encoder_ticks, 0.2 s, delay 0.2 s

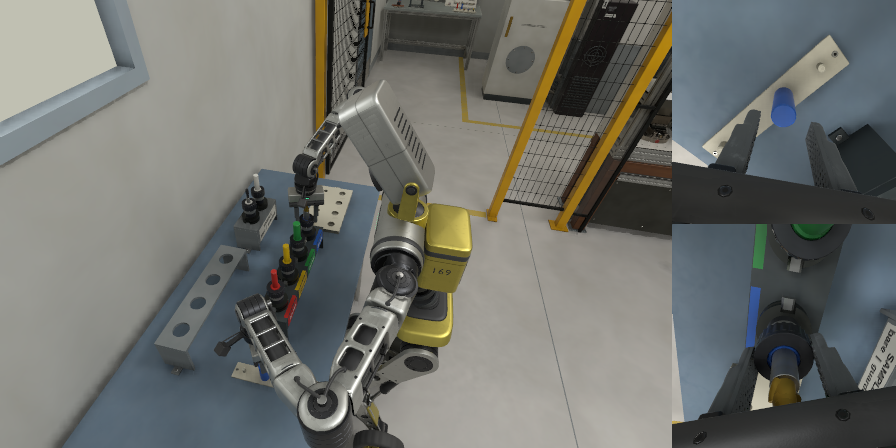R joints 130 40 -127 123 -69 67 138, 354 -155 175, 0 0 -100, 93 37 0, 49. L joints 97 78 -106 124 -94 81 -99, 342 315 96, 0 0 -100, 57 -82 0, 44. Torso joints 391. Base. Camera 84 749 980, 14 -74 -66, -98 -21 3
3528,2498,598,3452,1266,2811,3613,49,3156,2932,837,3464,980,2974,927,44,391,0,0,2048

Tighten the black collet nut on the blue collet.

3559,2475,557,3451,1289,2778,3939,37,3154,2931,836,3463,978,2972,927,44,392,0,0,2048
